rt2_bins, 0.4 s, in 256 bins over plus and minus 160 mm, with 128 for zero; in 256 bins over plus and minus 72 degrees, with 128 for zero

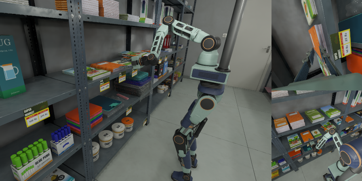R 636 209 992, 96 1 -27, -27 0 -96, 24. Base. Camera -66 1200 1263, 45 -81 -38, -86 -51 5

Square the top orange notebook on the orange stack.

0 126 123 131 128 127 128 211 128 128 128
